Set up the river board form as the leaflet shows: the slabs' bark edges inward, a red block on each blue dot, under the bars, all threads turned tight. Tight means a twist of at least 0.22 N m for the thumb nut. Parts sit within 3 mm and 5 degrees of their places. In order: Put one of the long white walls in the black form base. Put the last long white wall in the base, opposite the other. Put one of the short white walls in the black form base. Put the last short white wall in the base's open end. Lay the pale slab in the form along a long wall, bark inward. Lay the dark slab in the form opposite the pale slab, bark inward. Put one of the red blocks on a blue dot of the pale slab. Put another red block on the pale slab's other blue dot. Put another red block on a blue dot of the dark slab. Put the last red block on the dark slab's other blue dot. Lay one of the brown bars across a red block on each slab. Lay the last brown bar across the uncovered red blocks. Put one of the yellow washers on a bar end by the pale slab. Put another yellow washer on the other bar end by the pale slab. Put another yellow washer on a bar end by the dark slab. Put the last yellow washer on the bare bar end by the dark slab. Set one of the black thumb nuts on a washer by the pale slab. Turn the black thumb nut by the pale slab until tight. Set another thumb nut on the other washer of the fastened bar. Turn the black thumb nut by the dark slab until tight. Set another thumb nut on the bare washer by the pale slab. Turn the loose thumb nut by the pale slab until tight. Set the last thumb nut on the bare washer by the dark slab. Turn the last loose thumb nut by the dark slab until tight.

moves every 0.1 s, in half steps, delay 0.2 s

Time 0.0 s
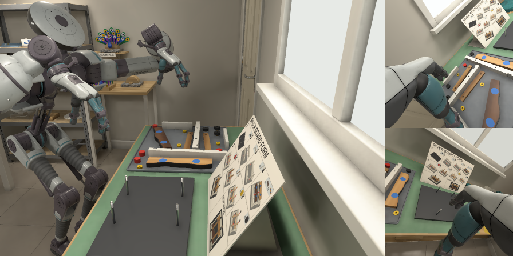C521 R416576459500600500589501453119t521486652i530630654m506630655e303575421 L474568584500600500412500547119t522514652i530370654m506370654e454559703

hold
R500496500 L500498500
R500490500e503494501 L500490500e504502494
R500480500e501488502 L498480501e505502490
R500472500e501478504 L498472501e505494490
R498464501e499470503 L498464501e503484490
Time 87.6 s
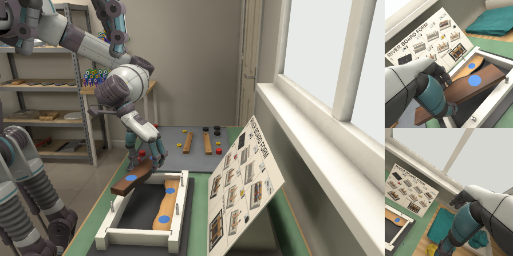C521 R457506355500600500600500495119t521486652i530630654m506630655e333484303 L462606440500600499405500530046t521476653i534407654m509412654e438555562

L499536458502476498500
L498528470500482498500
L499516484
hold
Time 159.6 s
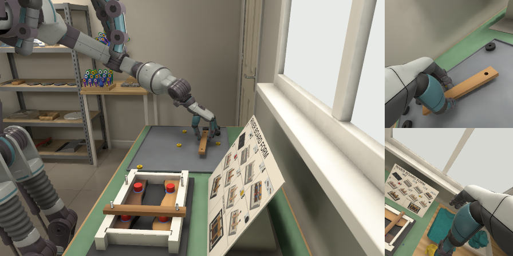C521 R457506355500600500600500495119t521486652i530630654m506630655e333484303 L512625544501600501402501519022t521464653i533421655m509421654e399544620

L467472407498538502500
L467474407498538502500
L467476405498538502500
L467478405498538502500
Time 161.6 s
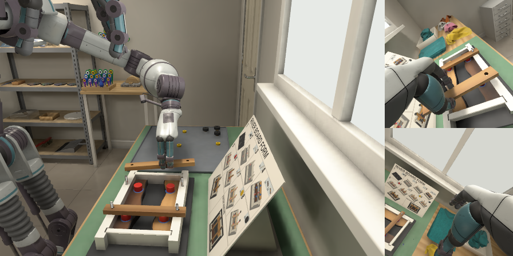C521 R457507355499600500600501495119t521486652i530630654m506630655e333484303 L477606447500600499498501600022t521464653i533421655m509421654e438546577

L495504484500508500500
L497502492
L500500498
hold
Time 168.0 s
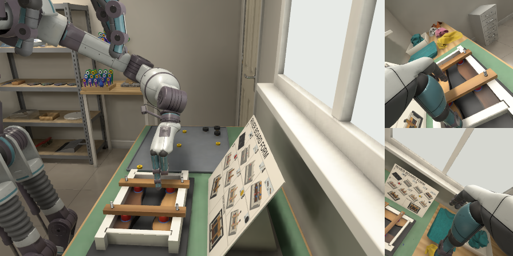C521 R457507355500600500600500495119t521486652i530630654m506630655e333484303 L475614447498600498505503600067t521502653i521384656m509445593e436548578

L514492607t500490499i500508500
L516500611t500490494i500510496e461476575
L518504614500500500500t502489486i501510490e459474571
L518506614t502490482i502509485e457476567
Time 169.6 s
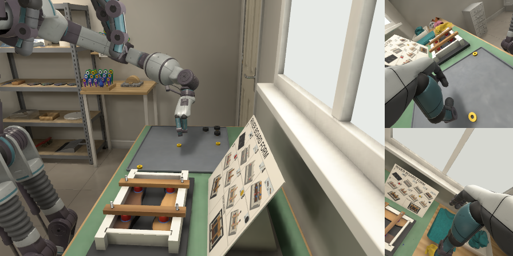C521 R457507355500600500600500495119t521486652i530630654m506630655e333484303 L488618540499600499506501600017t524469633i526418634m509445592e403532624

L514520611502500500500t500499500e483494513
L516518609e487494509
L516520609e492496505
L515522601
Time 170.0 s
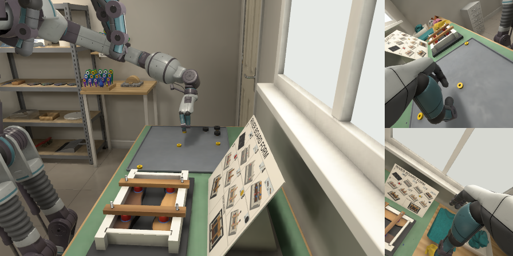C521 R457506355500600500600500495119t521486652i530630654m506630655e333484303 L492622567499600499505501600017t524468633i526416635m509445593e400531627

L516520591
L511518573502500498500
L508516559
L505510536
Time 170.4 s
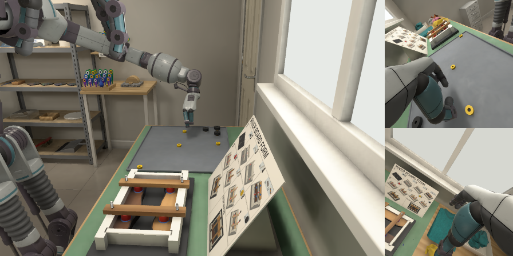C521 R457506355500600500600500495119t521486652i530630654m506630655e333484303 L495625585499600499505501600017t524468633i526416635m509445593e399532626

L503504514
hold
L500500498502500500500
hold
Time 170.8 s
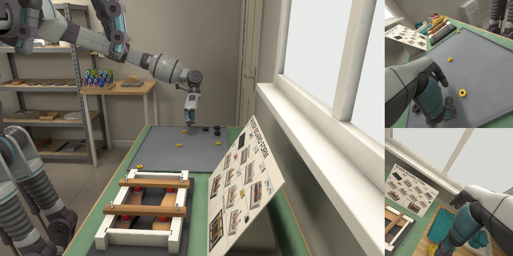C521 R457506355500600500600500495119t521486652i530630654m506630655e333484303 L496627591500600499505501600017t524468633i526416635m509445593e400532626

L488510501502498500500
L472524502
L464536501
L470536502502500500500e485502507
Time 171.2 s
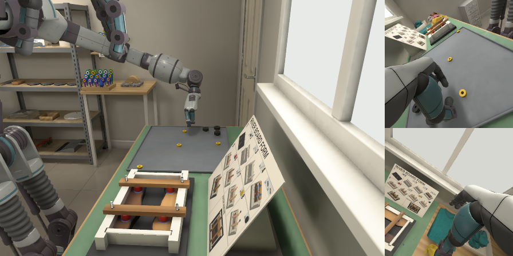C521 R457507355500600500600501495119t521486652i530630654m506630655e333484303 L493630591500600501505499600017t524468633i526416635m509445593e398533627

L482534501e494502502
L494528500
L498522498
L502512500
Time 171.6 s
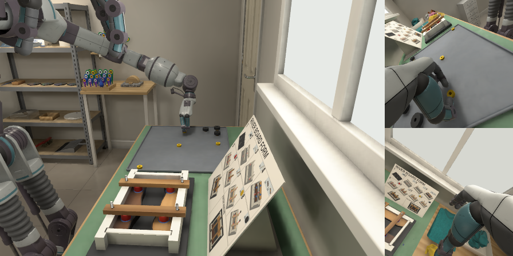C521 R456506355500600500600500495119t521486652i530630654m506630655e333484303 L489637592500600502505498600017t524468633i526416635m509445593e396534627

hold
hold
Lt500499500
L500502500t500496500i500504500
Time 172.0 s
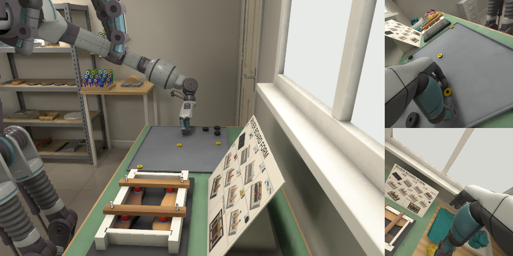C521 R457506355500600500600500495119t521486652i530630654m506630655e333484303 L489638591500600502505498600017t524468633i526416635m509445593e396535627

Lt500495500i500505500
hold
Li501505500
Lt500499500i501505500
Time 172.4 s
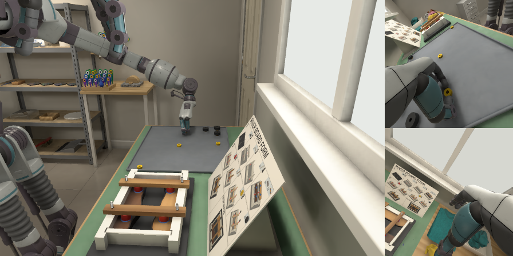C521 R457507355500600500600500495119t521486652i530630654m506630655e333484303 L489638591500600502505498600011t524464633i526420635m509445593e396535627

Lt500499500i501505500
Lt500502500i499500500
Lt500500499i500501499m500500498
Lt500497498i500503498m500501496
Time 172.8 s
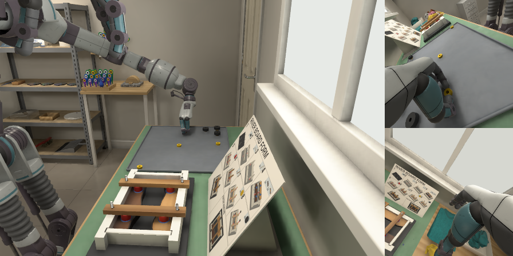C521 R457506355500600500600500495119t521486652i530630654m506630655e333484303 L489638591500600502505498600008t524463633i527424635m509445593e396535627

hold
Lt501496499i501504499m500500496
Lt501496499m500500496
Lm500500496
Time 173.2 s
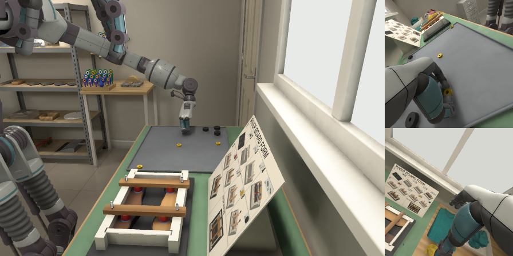C521 R457506355500600500600500495119t521486652i530630654m506630655e333484303 L489638592500600502505498600006t524463632i527425634m509446589e396535627

Lt500495499i500504499m500500496
Lm500500496
L500498500m500500496
L500496500m500500496
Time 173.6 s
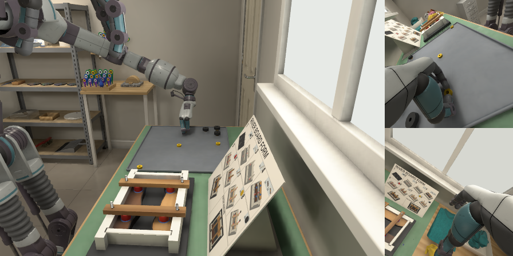C521 R457506355500600500600500495119t521486652i530630654m506630655e333484303 L489638592500600502505498600006t524462633i527426635m509446583e396535627

L500492500
L500488500t501495499i501505499m500499498
L501484488
L500486472
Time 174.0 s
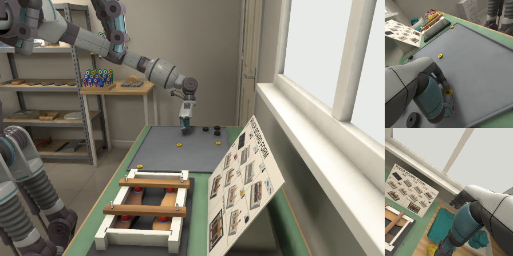C521 R457506355500600500600500495119t521486652i530630654m506630655e333484303 L489637592500600502505498600005t524461633i527426635m509446580e396534627

L499486452
L501482434
L502478414e508494497
L501476400498500500500e512494495
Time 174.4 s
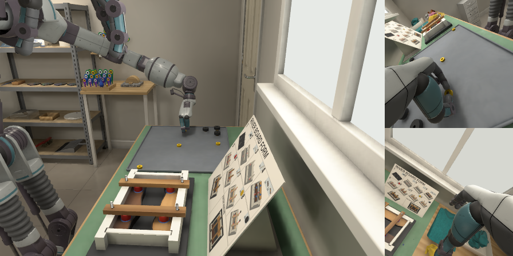C521 R457506355500600500600500495119t521486652i530630654m506630655e333484303 L489634584500600502505498600005t524461634i527426636m509445579e396533628

L500476394e517500491
L500478392e519506487
L502476392e523506484
L502476392e528508480
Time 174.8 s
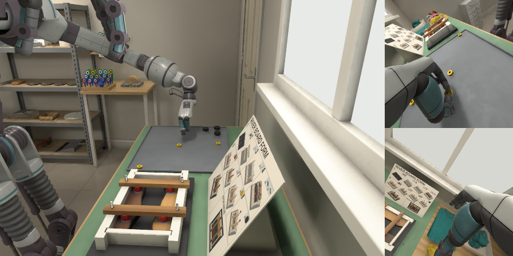C521 R457507355499600500600501495119t521486652i530630654m506630655e333484303 L489629563500600502505498600005t524461634i527426636m509445579e400533626

L500478390e530510476
L500478390e532512472
L502478390e536512469
L500482392e539512465
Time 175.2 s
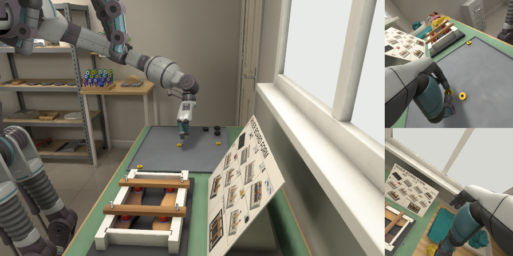C521 R457506355500600500600500495119t521486652i530630654m506630655e333484303 L490623537500600501504499600005t524461634i527426636m509445579e406535621

L500482390e541514461
L502478390e541512457
L500482390e543514453
L502480390e544512451
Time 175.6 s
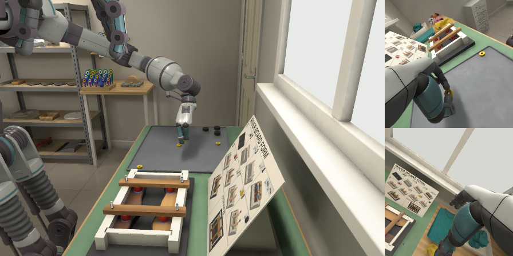C521 R457506355499600500600501495119t521486652i530630654m506630655e333484303 L489620513500600501505499600005t524461634i527426636m509445579e415538612

L500484390498500500500e546514447
L500484390e546512443
L500484390
L502482390
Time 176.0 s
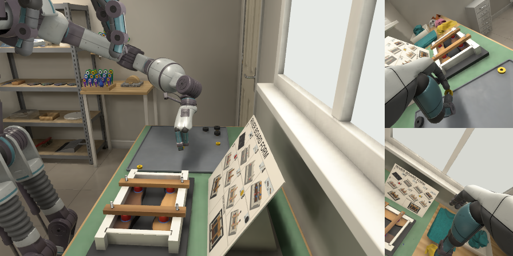C521 R457507355499600500600501495119t521486652i530630654m506630655e333484303 L490616490500600501505499600005t524461634i527426636m509445579e425540600

L502484390
L500486390e543508429
L500486390e541504425
L500486390e540504421
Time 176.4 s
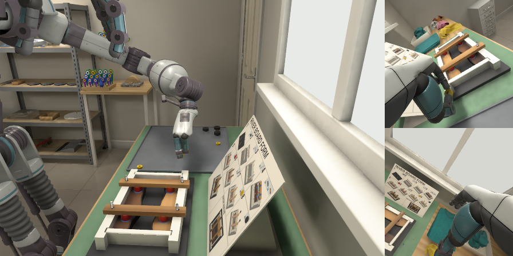C521 R457506355499600500600501495119t521486652i530630654m506630655e333484303 L490613469500600501505499600005t524461634i527426636m509445579e435543585

L500488388e536506418
L498496390e534508414
L500498390e530508412
L502500388498500498500e525508408
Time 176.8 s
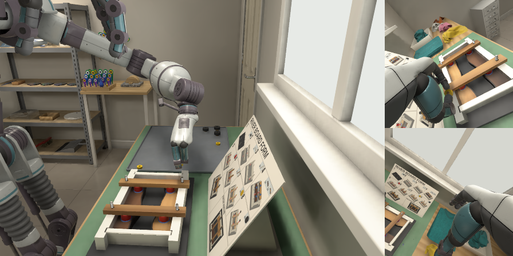C521 R457507355499600500600501495119t521486652i530630654m506630655e333484303 L490611443499600501505499600005t524461634i527426636m509445579e443544567

L502502392e521508407
L499504400e516506411
L500506412e512504421
L499506424e507504432
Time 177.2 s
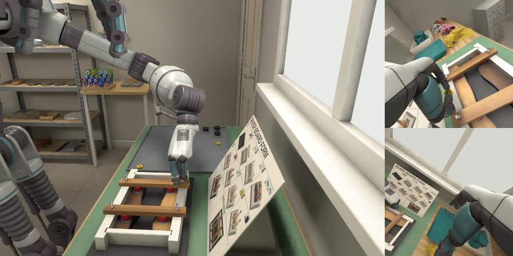C521 R457507355499600500600501495119t521486652i530630654m506630655e333484303 L490611422500600500505500600005t524461634i527426636m509445579e448545547

L500508444e502504448
L499510464e498504466
L501508480
L501506490498500500500
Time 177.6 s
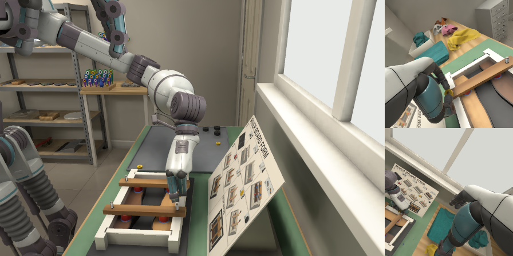C521 R457506355500600500600500495119t521486652i530630654m506630655e333484303 L490612407500600500505500600005t524461634i527426636m509445579e449546535

L500504496
hold
hold
L498502500
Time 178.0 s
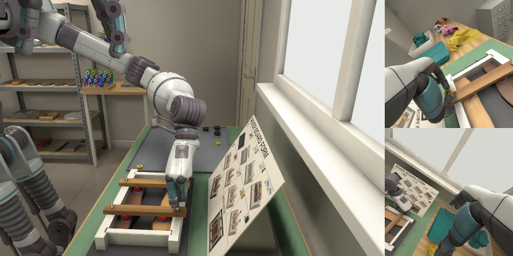C521 R457506355500600500600500495119t521486652i530630654m506630655e333484303 L491613406500600500505500600005t524461634i527426636m509445579e449547533

L498504498
L498508498
L500510498
L502510498
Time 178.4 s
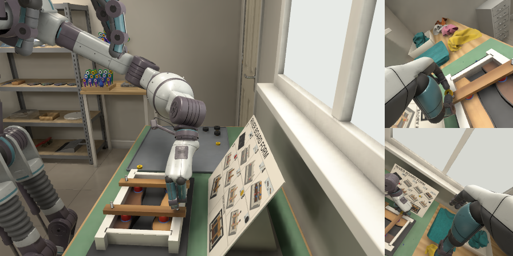C521 R457506355500600500600500495119t521486652i530630654m506630655e333484303 L490614405500600500505500600005t524461634i527426636m509445579e448547533

L504510496
L502514498
L498514500t502495498i500504497m500499500
L498514500
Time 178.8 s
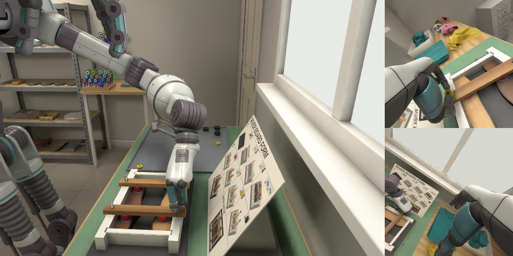C521 R457506355500600500600500495119t521486652i530630654m506630655e333484303 L491617405500600500505500600005t524462634i527427636m509445579e448548532

L500514500
L500516500
L500512500
L500508500
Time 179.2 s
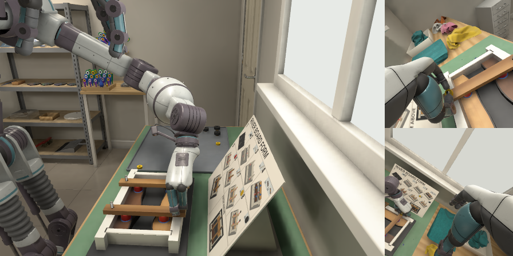C521 R457506355500600500600500495119t521486652i530630654m506630655e333484303 L491619405500600500505500600006t525462633i527427635m509444579e447550531

hold
hold
L500504498
Lt500496499i500504499
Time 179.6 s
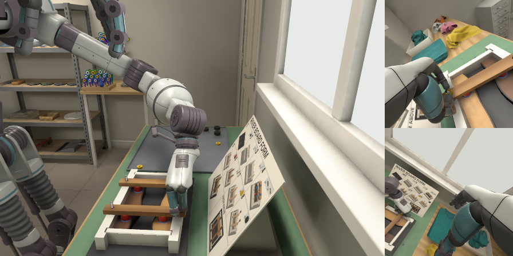C521 R457507355500600500600500495119t521486652i530630654m506630655e333484303 L490620405500600500505500600006t525461633i527426635m509444579e447550531

Lt500499500i500501500
Lt500501500i500499500
hold
Lt500501500
Lt500501500i500499500
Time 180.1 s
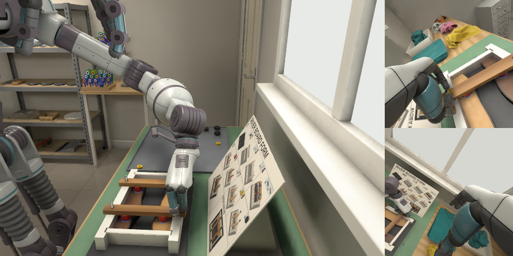C521 R457507355500600500600500495119t521486652i530630654m506630655e333484303 L490620405500600500505500600008t525463633i527425635m509444579e447550531

Lt500503500i499497500
Lt500507501i499492500m500501504
Lt499505501m500500507
Lt499501500m500500507
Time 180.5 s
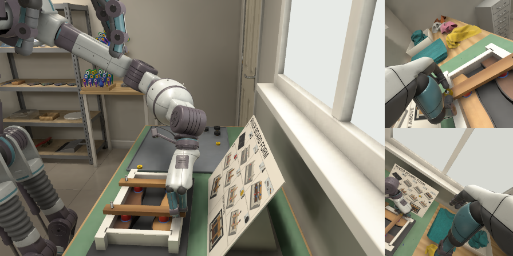C521 R457506355500600500600500495119t521486652i530630654m506630655e333484303 L491620405500600500505500600015t525468633i526419635m509445581e447550531

Lt499498500i500499500m500500507
Lm500501506
Lm500501505
hold
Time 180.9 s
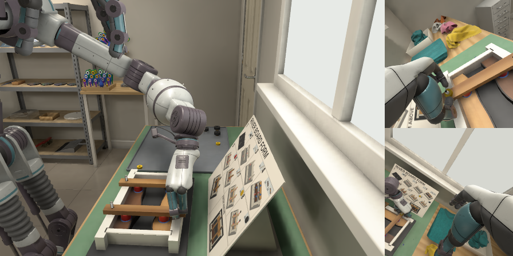C521 R457506355500600500600500495119t521486652i530630654m506630655e333484303 L491620405500600500505500600016t524467633i526417635m509445590e447550531

Lm500500502
L500498502
L500480504
L499462512t500501500i500499500
L501460542e509478547
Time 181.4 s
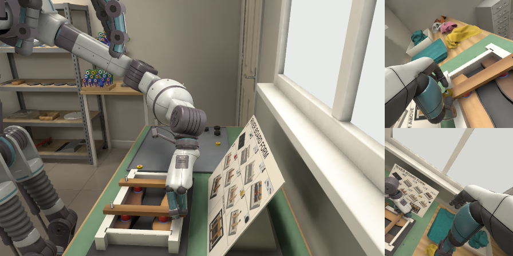C521 R457507355500600500600501495119t521486652i530630654m506630655e333484303 L490619405500600500505500600015t524467634i526417635m509446593e447549532

L501472574e503482576
L501480598e495490594
L498488610e487494601
L500492614
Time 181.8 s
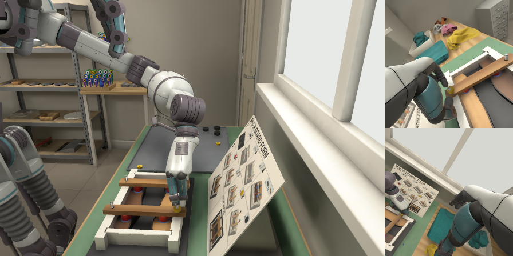C521 R457507355500600501600500495119t521486652i530630654m506630655e333484303 L490612415501600500505500600016t524467634i526416635m509446593e448546546

L500492612
L498496612
L500500612e469488592
L500508614e468486588
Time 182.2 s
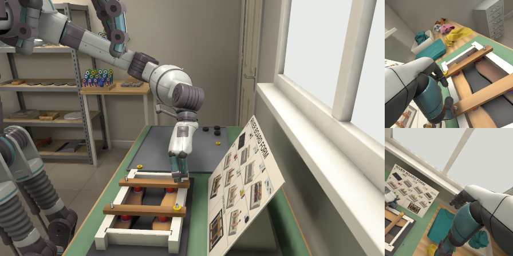C521 R457506355500600501600500495119t521486652i530630654m506630655e333484303 L490610439501600499505501600016t524467634i526416635m509446593e442545567

L500512614
L498516614502500502500
L500514610
L500514610e457486571
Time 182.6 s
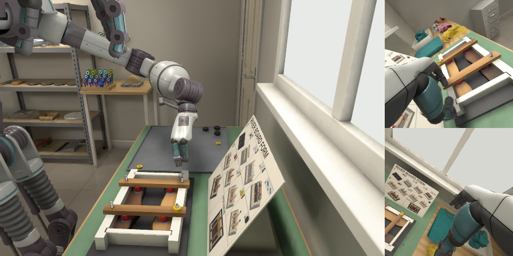C521 R457507355500600501600500495119t521486652i530630654m506630655e333484303 L490612463500600499505501600016t524467634i526416635m509446593e434543586

L498518610e457486569
L500516612e455486567
L498520612e454490561
L500518610e454488557
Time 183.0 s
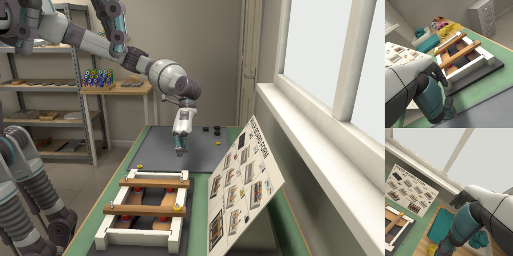C521 R457506355500600501600500495119t521486652i530630654m506630655e333484303 L490615487500600500505500600016t524467634i526416635m509446593e425541601

L500520610e454486551
L500522610e455488547
L500520608e457488545
L498524608e459488539
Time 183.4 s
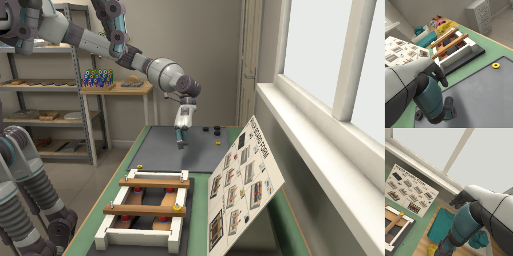C521 R457506355500600500600500495119t521486652i530630654m506630655e333484303 L490619514500600500505500600016t524467634i526416635m509446593e414538612

L498526606e461490535
L501518596e466488530
L498524584
L501518568
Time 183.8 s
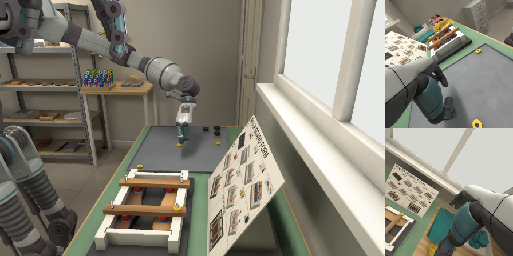C521 R457506355500600500600500495119t521486652i530630654m506630655e333484303 L489623533500600500505500600016t524467634i526416635m509446593e406536620

L500516552
L500510528
L499504508
hold
